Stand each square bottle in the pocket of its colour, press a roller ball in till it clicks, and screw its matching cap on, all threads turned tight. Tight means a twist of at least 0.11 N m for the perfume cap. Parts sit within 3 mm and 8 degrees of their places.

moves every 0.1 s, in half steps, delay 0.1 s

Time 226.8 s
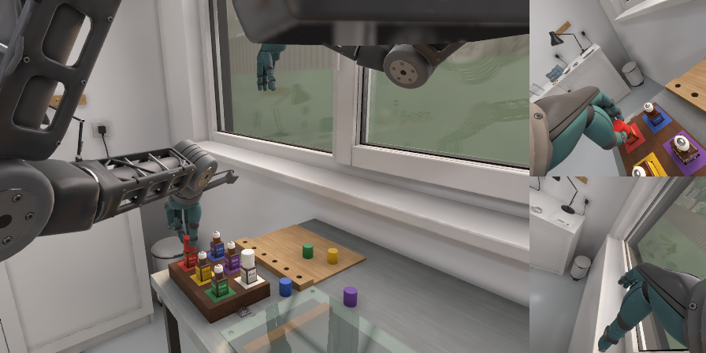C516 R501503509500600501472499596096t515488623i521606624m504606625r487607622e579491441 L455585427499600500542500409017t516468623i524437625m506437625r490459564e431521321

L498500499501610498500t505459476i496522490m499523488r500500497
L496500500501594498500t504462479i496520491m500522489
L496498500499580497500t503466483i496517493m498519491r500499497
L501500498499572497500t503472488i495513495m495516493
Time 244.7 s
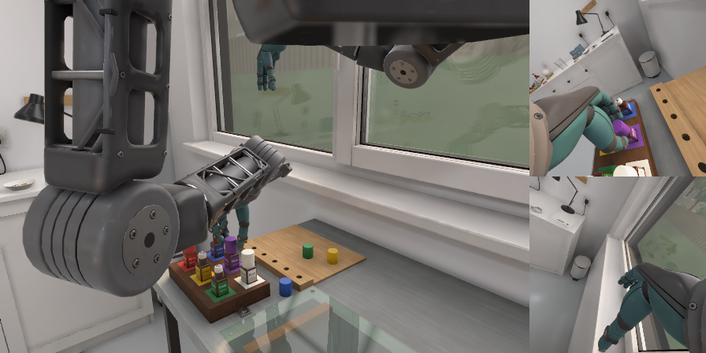C516 R501503509500600501472499596096t515488623i521606624m504606625r487607622e579491441 L479584422500600501577500436033t515477624i524429626m506429626r490460566e463532321

hold
hold
hold
Lt500496501i500506500m500505500
L501500503m500506500
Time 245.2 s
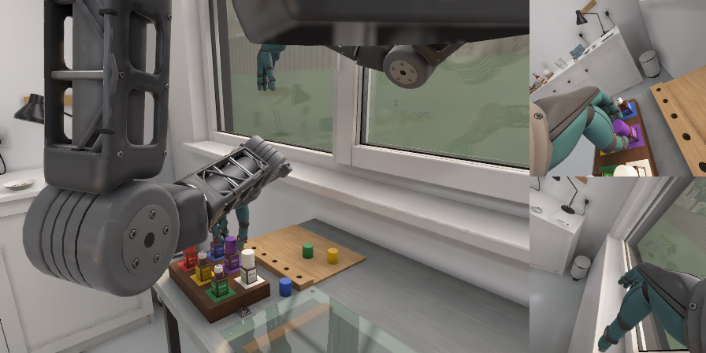C516 R501503509500600501472499596096t515488623i521606624m504606625r487607622e579491441 L479584422500600500577500436033t515477624i524429626m506429626r490460566e463532321

Lt500496500i500507499
L499500502500502500500t500494500m500505500
L500500500500522500500t501486496i499507498m500506497r500500499
L500500500500548500500t503469488i498515495m499514493r500500497e431484487
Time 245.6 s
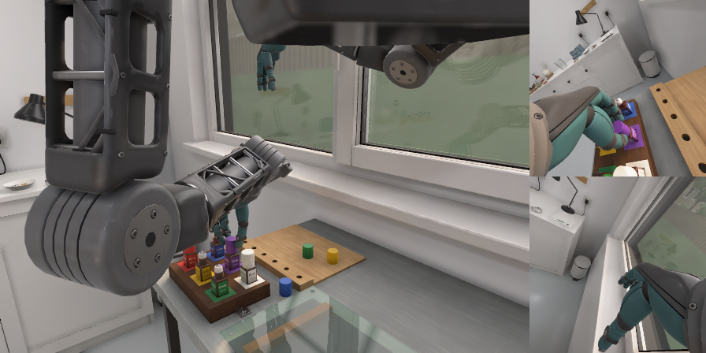C516 R501503509500600501472499596096t515488623i521606624m504606625r487607622e579491441 L479584423500600500576500435021t515472625i524436625m506435626r490460566e462532321

L498500499500580500500t506455475i496524490m499523488
L496500500500602500500t506456474i496525489m499523487r500500497
L497498501501612498500t505457475m498524487r500500497e345440515
L498498499501614498500t503460478i498523490m498523488
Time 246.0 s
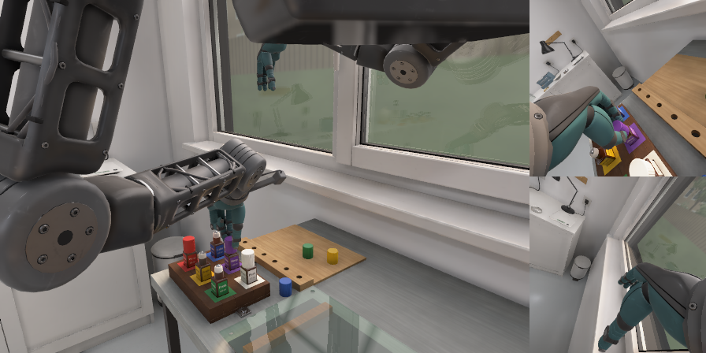C516 R501503509500600501472499596096t515488623i521606624m504606625r487607622e580491441 L480585423500600500527500404014t518467623i524439625m505436625r490460563e436524321

L497498501501612498500t500468484i496514494m501520491r500500497
L497498501501606498500t498475489i498510496m502517493r500499497
L496500500498596499500t496484494i502508497m507513495
L496500500498586499500t494487495i500506498m505512495r500499497
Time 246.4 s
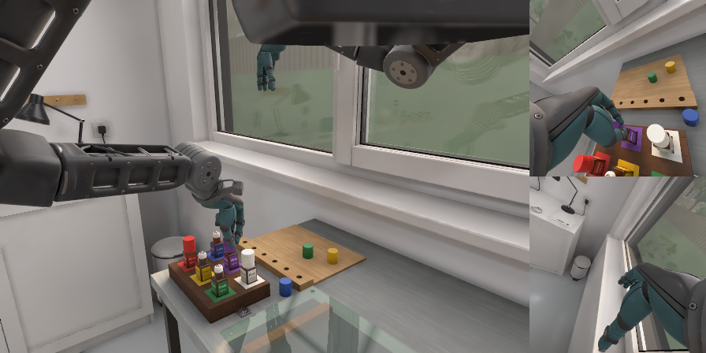C516 R501503509500600501472499596096t515488623i521606624m504606625r487607622e579491441 L479585422500600501452500412011t519464622i524443624m503435625r490459559e413508335

L497498501499580497500t493492497i499501499m502510496
L499500502499580497500t494495498i499498501m501508497r500499498
L498500504500580500500t496495498i500496501m500507497e488470571
L498500504500582500500t498490497i500499500m500512495r500498499
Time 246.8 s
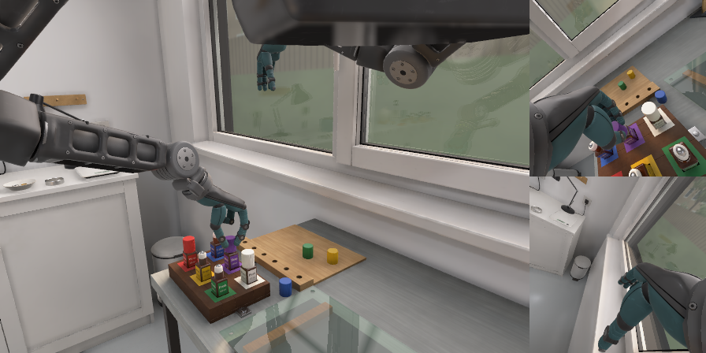C516 R500503508500600501472499596096t515488623i521606624m504606625r487607622e579491441 L479585422500600500412500452015t514468623i523442624m506434626r490458556e407499349

L501500503498592499500t500480493i499506498m499515494r500499500
L503498503499604497500t502468486i498513495m499521491
L503498503499612497500t504461480i497516494m498524488
L501500503500616500500i497514494
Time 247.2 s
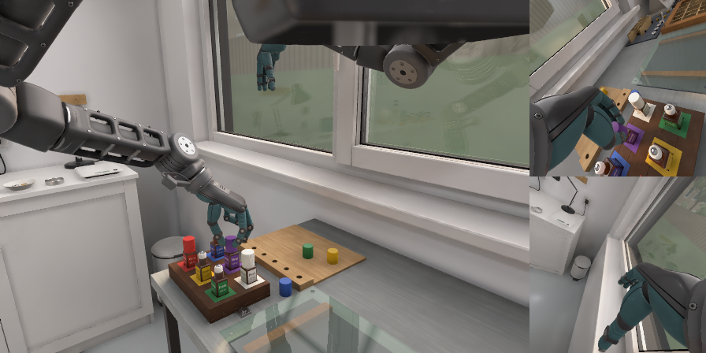C516 R501503509500600501472499596096t515488623i521606624m504606625r487607622e579491441 L479585422500600501401500517014t514468623i523443623m507434625r490457556e412501363

L503498503500618500500t502466484i498510496m496523489e554502596
L507498505500618500500t502472488i500503499m494517493
L513496510500618500500t501483493i500502500m495512496r500499499
L515498511500618500500t499492497i500500501m497507498e560486583
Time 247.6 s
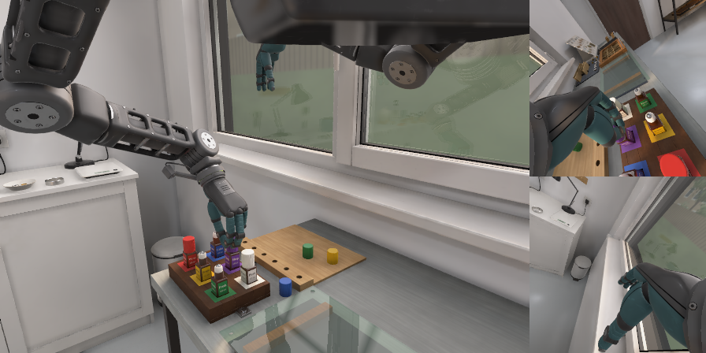C516 R500503508500600500472499596096t515488623i521606624m504606625r487607622e579491441 L477585421500600500437500577000t518459621i522449622m509440623r490457556e419501376

L514498508500616500500t496497499i500499501m498504499e556478577
L514498508500614500500t494500501m499503500e549478563
L514498508500596500500t493503502i500501501m500501501
L517498505500570500500t492505502i500501500m500500501r500501501
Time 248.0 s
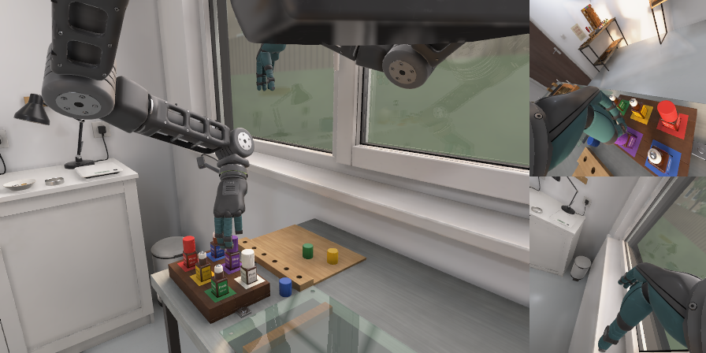C516 R500503509500600501472499596096t515488623i521606624m504606625r487607622e579491441 L477585422500600500521500598000t524456621i523444624m506443623r490456555e431497392

L518498504501540498500t491506502r500501502
Lr500502504
Lt492505502i500501500
Lt493505502r500501504
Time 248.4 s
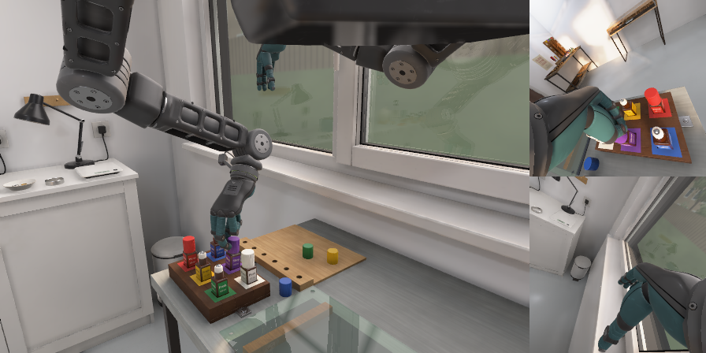C516 R500503509500600501472499596096t515488623i521606624m504606625r487607622e579491441 L477585423500600500543500590000t522458622i523444624m506440625r490458558e432496394

Lt493505502m500503500r500501503
Lt493508502i500497501m500499500r500501503
L513498501500498500500t493514502i500491501m500494500r500501504
L513500501500472500500t493518502i500486501m500490500r500501504
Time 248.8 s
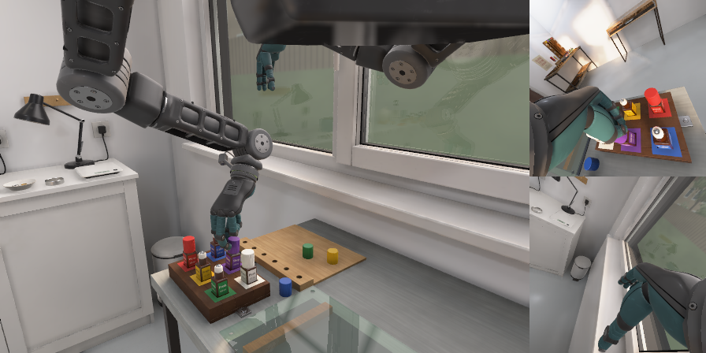C516 R500503509500600501472499596096t515488623i521606624m504606625r487607622e579491441 L477585423500600500543500590003t522459623i523443625m506439626r490459562e432496394

L511500500500440500500t494516501i500488500m500491499
L503500499500408500500t495511500m500494500r500500502
L497500501500388500500t498504500m500498500e457512453
L497500501500380500500
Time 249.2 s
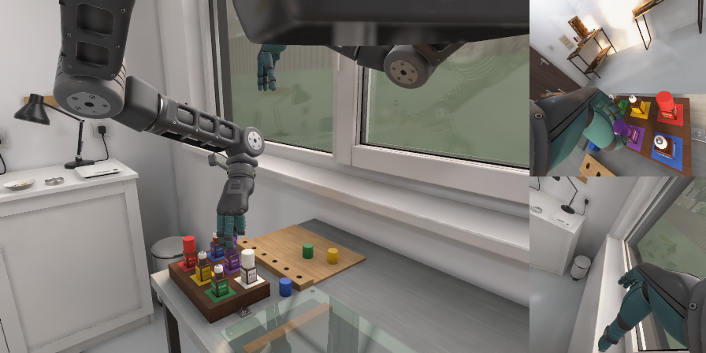C516 R501503509500600501472499596096t515488623i521606624m504606625r487607622e579491441 L479585423500600500497500600034t515478625i523430626m507429625r490460566e428499387

L498500499500378500500t501499500
L499500497500376500500e438504414
L499500497501376498500
L501498498503376499500
